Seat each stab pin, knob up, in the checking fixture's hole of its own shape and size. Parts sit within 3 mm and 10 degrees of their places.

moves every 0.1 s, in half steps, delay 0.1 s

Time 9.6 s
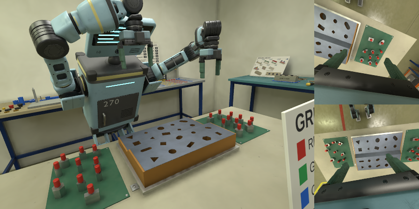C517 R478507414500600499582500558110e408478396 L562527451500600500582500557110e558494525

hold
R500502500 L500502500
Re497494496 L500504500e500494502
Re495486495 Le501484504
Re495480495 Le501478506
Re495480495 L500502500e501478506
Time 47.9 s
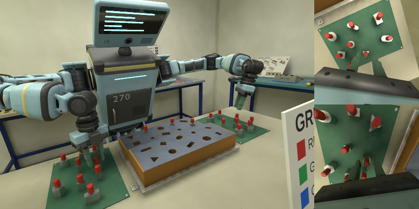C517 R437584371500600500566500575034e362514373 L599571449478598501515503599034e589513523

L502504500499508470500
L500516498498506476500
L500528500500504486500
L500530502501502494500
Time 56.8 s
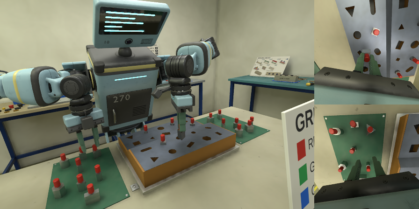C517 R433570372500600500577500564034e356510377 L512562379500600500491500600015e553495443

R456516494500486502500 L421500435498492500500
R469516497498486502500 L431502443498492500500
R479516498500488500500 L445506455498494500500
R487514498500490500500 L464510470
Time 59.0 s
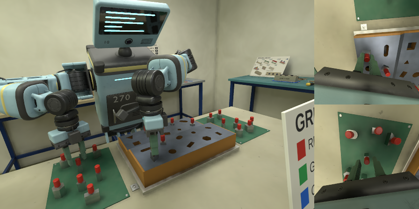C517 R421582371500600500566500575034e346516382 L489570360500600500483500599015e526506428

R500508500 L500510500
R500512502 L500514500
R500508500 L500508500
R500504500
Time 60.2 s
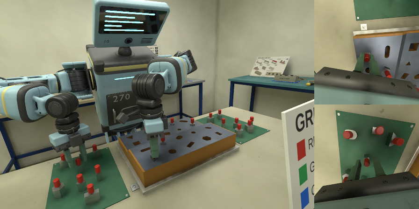C517 R421584371500600500566500575034e346516382 L489572360500600500483500599015e526507428

hold
hold
R500494500 L500496500
R500474500 L500478500500504500500
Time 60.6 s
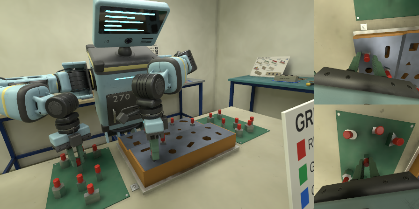C517 R421584371500600500566500575015e346516382 L489572360500600500483500599034e526507428

R502450502 L505458505500510500500
R511424506500508500500 L522448520500516500500
R525412514500516500500 L543450537500518500500
R554426529500520500500e548460473 L567468555500520500500
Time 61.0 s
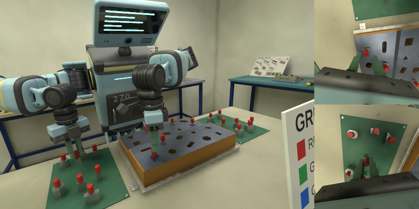C517 R422574371500600500568500574015e346513382 L491565362500600500490500599034e529503429

R580452541500520502500e576458458 L579486569500520500500
R594478548500520502500 L586500574500520500500
R599496552500520500500 L587508576502520500500
R599504552500520498500e609480464 L585514576502520500500
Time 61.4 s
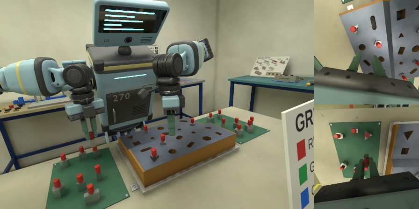C517 R437562379499600500578501563015e361506375 L507560375500600499504501600034e549496440

R599504552502520498500e611478472 L585514576502520500500
R599504552502520498500e612484480 L584514574500520500500
R599504554500520500500e618488487 L585514576500520502500
R599504552500520500500e615490498 L584516574502520502500
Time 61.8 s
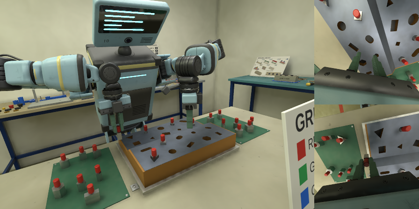C517 R459563390500600500586500550015e385502369 L525563392500600499520501598034e568497456

R599504552500520498500e613490506 L584516574502520500500
R599506552500518498500e615492516 L582516575502520500500
R597506552500518500500e608496524 L582514575502520500500e542514590
R597506552502520500500e605500530 L584514574500520500500e538514597
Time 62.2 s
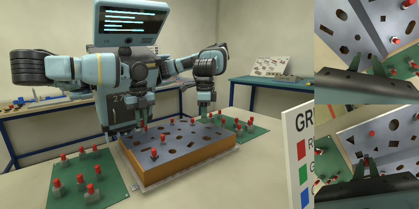C517 R480565401500600500593501537015e411500370 L544567408500600500534501594034e581500475

R599506552502520498500 L584514574500520500500e532520598
R596508550500520498500 L582516575502520500500e525526595
R594512550500520500500 L580520573502520500500e519528594
R585514544500520500500 L572522564500520500500e510524581
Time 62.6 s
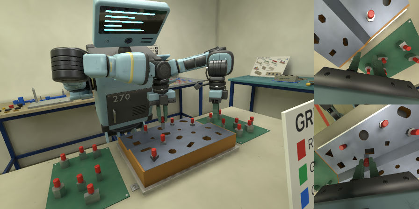C517 R501566412500600500597500523015e433500378 L562570424500600500548501588034e588504496

R569518536500518498500 L558526553502520500500
R545518523500512498500 L539524534502516498500
R524516510 L519520517500510498500
R511510502 L507512507
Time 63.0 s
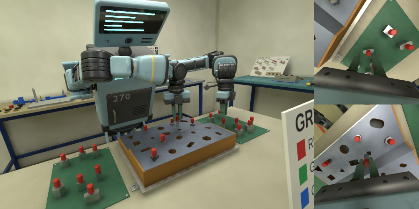C517 R516570420500600500599500510015e448503387 L575575435500600500560500580034e590509510

L500504502500502500500
hold
hold
hold
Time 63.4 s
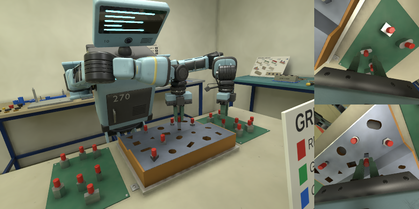C517 R518571420500600500599500510015e449504388 L575576436500600500562500578034e590510512

L500500498
R500504500 L500504498
R500508498500502502500 L498508498
R500510498 L498510500
R500510500500500500500 L500510500
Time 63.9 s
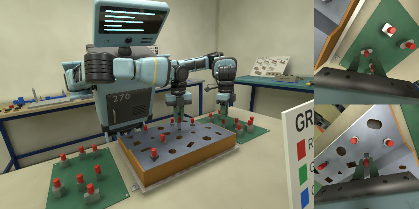C517 R518572420500600500600500510015e449504388 L575577436500600500562500578034e590510511

R500512500 L500510500
R500512500 L500510500
R500512500 L500512500
R500510500 L502512500
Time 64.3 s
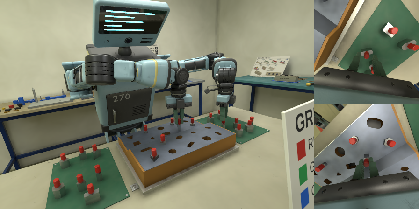C517 R518574420499600500600501510015e450506388 L575579436500600500562500578034e590511511

R500510500 L500510500
R500510500 L500510500
R500512500 L500510500
R500512500 L500510500
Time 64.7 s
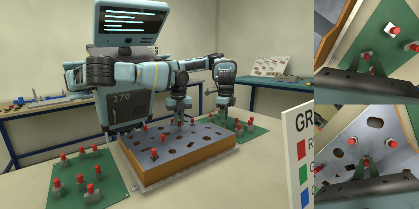C517 R518577420499600500600500510015e450507388 L575582436500600500562500578034e590512511

R500510500 L500510500
hold
hold
hold
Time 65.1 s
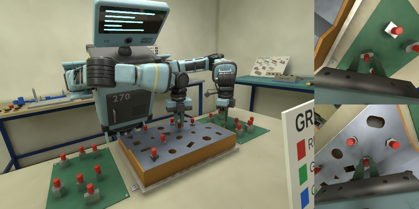C517 R518578420500600500600500510015e450508388 L575583436500600500562500578034e590512510

R500502500500500500519 L500500500500500500477
hold
hold
hold
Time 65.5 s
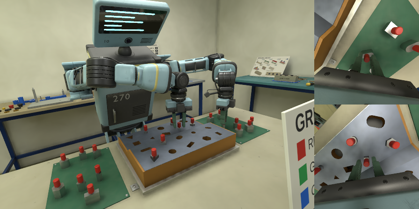C517 R518579420500600500600500510034e450508387 L575584436500600500562500578017e590512510

hold
hold
R500494500 L500492500
R498478498 L500472500
R493456493 L495446497500502500500
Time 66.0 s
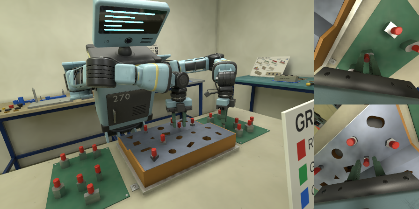C517 R518578420500600500600500510034e450508388 L575582436500600500562500578015e590512510

R483434483500498500500 L484420491500510500500
R472424466500496500500 L472410481500516500500e495462481
R454434449500496500500 L452426468502520500500e492456457
R444454435 L431452453502520500500
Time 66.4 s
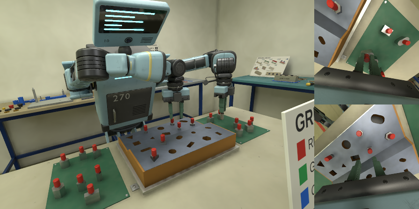C517 R513563415500600500599500511034e445501385 L571566433500600499568500573015e589507509

R436476428500498502500e424486459 L417474446502520500500
R436486424500496500500e420484463 L412478438498520500500
R434504426e420502463 L410488441498520500500
R432514427500498500500e425514467 L410492441500520502500
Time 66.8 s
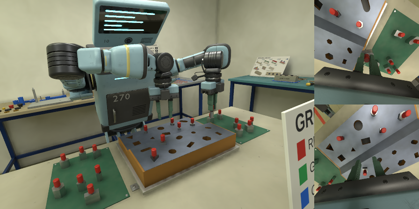C517 R499559400500600500599500513034e429497376 L553560421500600500579500562015e587499493

R434514424498498500500e422512471 L410486439500520502500
R434516424500496500500e425516479 L410488439500520500500
R434516426e424516481 L410488439498520500500
R434516424500498500500e427512487 L410488439498522500500
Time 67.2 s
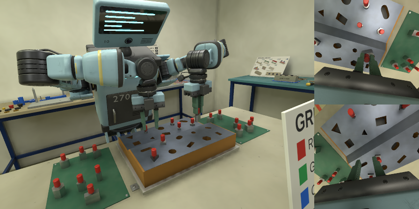C517 R485562384500600500599500516034e412500370 L533558408500600500587500549015e579495474

R434518424498498500500 L410488441500522500500
R434518426498496500500 L410488441500520500500
R434518426 L408488441500520500500
R436516426500498500500 L410488441498520500500
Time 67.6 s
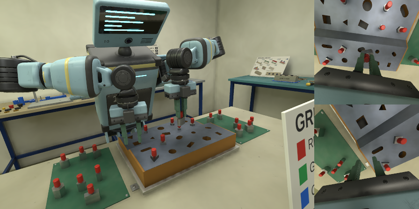C517 R471566368500600500598500518034e395504368 L514556395500600501594500535015e566493456

R434516424 L410488441498520500500e419498433
R434518426500498502500 L410492441500520500500e414500438
R434520426500496500500 L410502439500520500500e411508443
R439520430 L419518445498520500500e418520450
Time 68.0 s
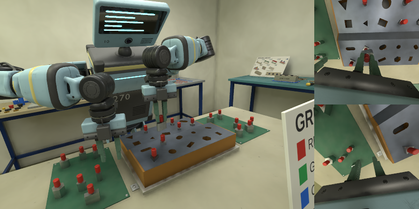C517 R456570352500600500598500520034e383508368 L494554383500600501598500520015e549494441

R447524440498498500500 L438540458498520500500e436530461
R461526454 L461550472498518500500e461532474
R479522473500498500500 L483542487500512500500
R490518488500498500500 L495528497500506500500
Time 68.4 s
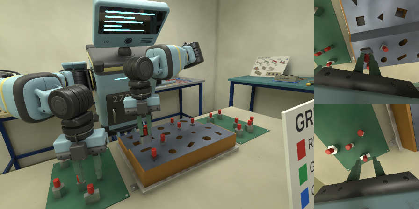C517 R446575340500600500598500521034e375511369 L482562375500600500600500507015e534499432

R497508494 L500514498
hold
hold
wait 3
R500504500 L498504500500500502500
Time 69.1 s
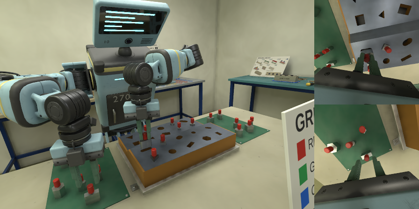C517 R445577339500600500598500522034e375512369 L481565374500600500600500505015e533502431

R500508500 L498508498
R500510500 L498510500
R500510500 L500510500
R500510500 L500510500
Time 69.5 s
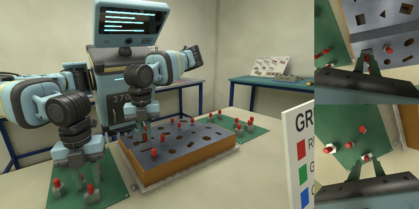C517 R445578339500600500598500522034e375513369 L481566374499600500600501505015e534503431

R500510500 L500510500
R500510500 L500512500
R500512500e504498499 L500512500
R500512500 L500510500
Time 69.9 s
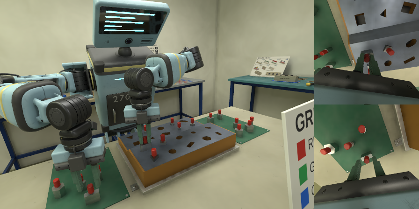C517 R445580339500600500598500522034e375514369 L481569374499600500600501505015e534504431

R500510500 L500510500
R498512500 L500512500
R500510500 L500510500
R500510500 L500508500
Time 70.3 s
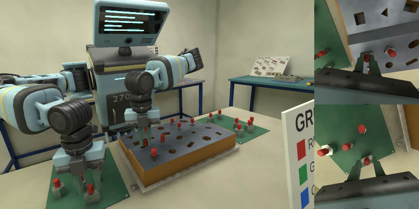C517 R445583339500600500598500522034e375514369 L481571374499600500600501505015e534505431

L500506500
hold
hold
L500500500
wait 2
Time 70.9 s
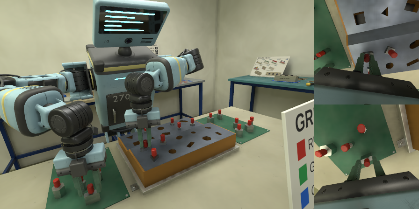C517 R445584339500600500598500522034e375515369 L481572374499600500600501505015e534506430

hold
R500500500500500500477 L500500500500500500519
hold
hold
hold
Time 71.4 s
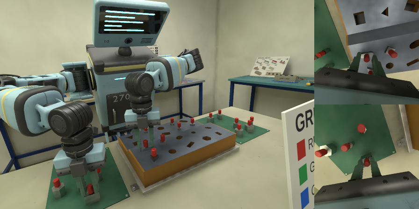C517 R445584339500600500598500522015e375515369 L481572374499600500600501505034e534505430

R500498500 L500498500
R500484500 L500480500500498500500
R502466502 L505460503500496500500
R507440503500496500500 L525448514500492500500
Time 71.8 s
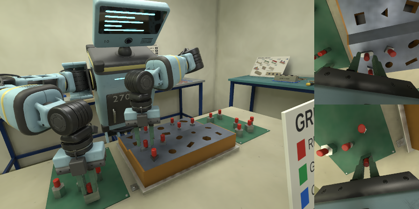C517 R445582339500600500598500522015e375514369 L481569374499600500600501506034e534505431

R512422508500494500500 L548450528500488500500
R524414512500490500500 L574468542500488500500
R536420518500488502500 L590490551500488500500
R549428524500488500500e538462497 L597504554500488500500e589488557
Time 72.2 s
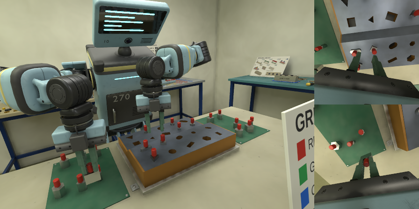C517 R449566341500600500596500528015e376509369 L493561381499600500599501514034e544499436

R558440530500488500500e546464498 L597510554500488500500e582492563
R567456535500488500500e557474498 L597512554502488500500e579498567
R574472538500488500500e560486497 L597514554502488500500
R580480539500488500500e569484500 L599510554500488500500
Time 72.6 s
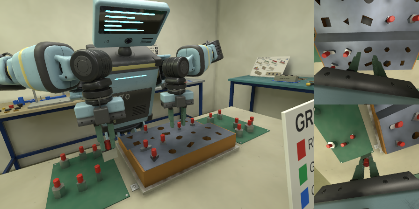C517 R462554347500600500593500536015e386502368 L514563392499600500597501523034e562498450

R580492541500486500500 L597512556502488500500
R583498542500486500500 L597510554502488500500
R580506541500488500500 L597512554502488500500
R580506541500488498500 L597512554500488500500
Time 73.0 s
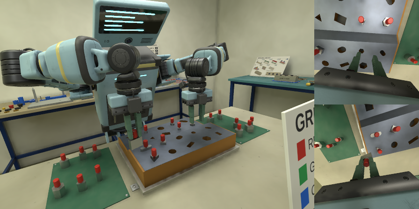C517 R479553356499600500589501545015e402500369 L535565404499600500595501532034e576500466

R580506541500488498500 L597512556500488500500e540512586
R580506541500488500500 L597512556500488498500e531508582
R580508541500488500500 L597510554500488498500
R580512541500488500500 L597512554502488500500
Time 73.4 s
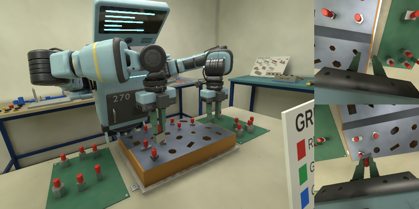C517 R497554364500600500585500553015e418501371 L557568415500600499592501540034e585502485

R580512541500486498500 L597512554502488500500
R576518539500486498500 L595516554500488500500
R569524534500488500500e569512536 L593518553500488500500e510516565
R556530529500488500500e559514532 L584520548500488500500e506512554
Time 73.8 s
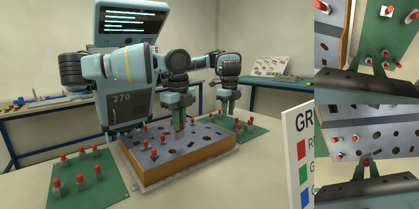C517 R514558373500600500579500561015e435503378 L578571427499600500588501548034e589508502

R542532521500488500500 L570520538500488500500
R524528512 L547520526502490498500
R509518505500496498500 L525518514502494498500
R500508500 L509510506
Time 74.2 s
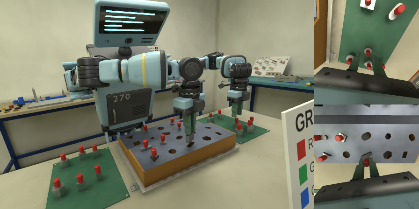C517 R522564377500600500575500566015e445507383 L591575434500600500584500555034e590511511

R498504500500500500500 L502504502500498500500
R500500500
hold
hold
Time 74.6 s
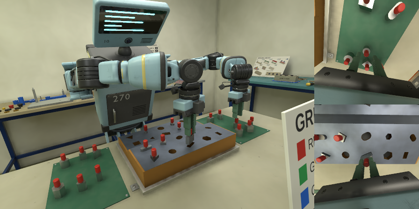C517 R522565377500600500575500566015e445508383 L592576435500600500583500556034e590511512

hold
R502500500 L500502500
R504504499498500502500 L500506500
R504510499 L500508498
R502512500498500502500 L500510498
R500510500 L500510500
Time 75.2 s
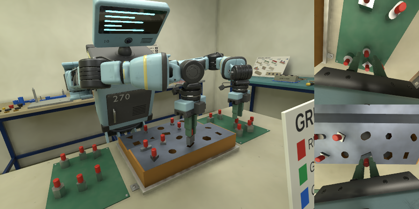C517 R522566377499600499575501566015e446508384 L591577434500600500583500556034e590511511

R500510500 L500510500
R500510500 L500512500
R500510500 L500512500
R500510500 L500510502
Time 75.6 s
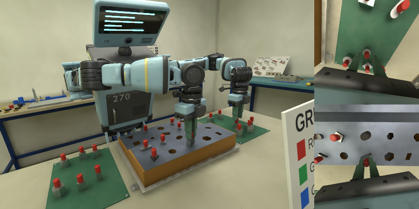C517 R522569376498600499575502566015e447510384 L591580434500600500583500556034e590512511

R500512500 L500510500
R500512500 L500510500
R500510500 L500510500
R500510500 L500512500
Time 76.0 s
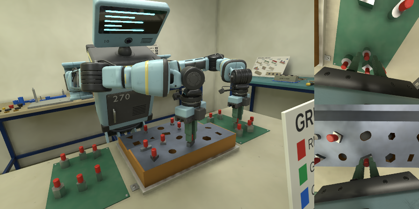C517 R522571376498600499575502566015e447511384 L592582434500600500583500556034e590513511

R500508500
L500504500
hold
hold
